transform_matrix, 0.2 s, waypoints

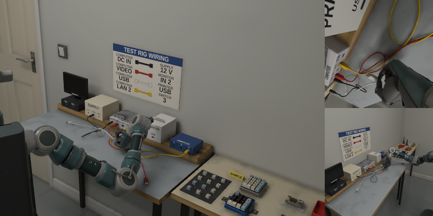R 299 -593 64, 94 30 -18, -18 -4 -98, 0, tips 16 40 106, 19 52 109, 7 45 63, -10 43 56, -22 41 51. Base. Camera -1080 165 903, 73 -55 -39, -58 -81 5
matrix: 0.299 -0.178 0.937 0.299 -0.954 -0.039 0.297 -0.593 -0.016 -0.983 -0.182 0.064; gripper: 0.000; thumb: 0.016 0.040 0.106; index: 0.019 0.052 0.109; middle: 0.007 0.045 0.063; ring: -0.010 0.043 0.056; little: -0.022 0.041 0.051
base: 0.000 0.000 0.000

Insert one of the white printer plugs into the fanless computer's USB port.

matrix: 0.432 -0.205 0.878 0.304 -0.887 0.081 0.455 -0.620 -0.164 -0.975 -0.147 0.059; thumb: 0.023 0.068 0.081; index: 0.027 0.023 0.080; ring: -0.010 0.042 0.058; little: -0.021 0.041 0.051
base: 0.001 0.000 0.000
